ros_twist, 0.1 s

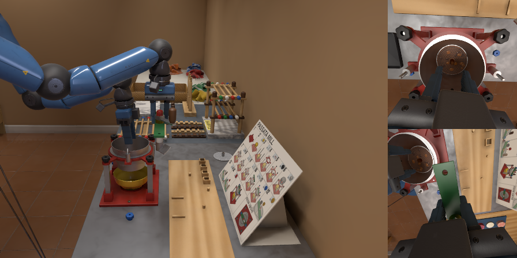R 655 -8 326, 0 0 -100, 100 -10 0, 31. L 554 93 216, 11 -3 -99, -25 -97 0, 40. Base. Camera 573 -968 683, 19 91 -37, 98 -19 4

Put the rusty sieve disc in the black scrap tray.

right_twist: {linear: {x: 0.000, y: 0.000, z: 0.000}, angular: {x: 0.00, y: 0.00, z: 0.00}}
right_gripper: {position: 0.012}
left_twist: {linear: {x: -0.001, y: 0.005, z: -0.051}, angular: {x: 0.00, y: 0.00, z: -0.04}}
left_gripper: {position: 0.040}
cmd_vel: {linear: {x: 0.000, y: 0.000}, angular: {z: 0.00}}
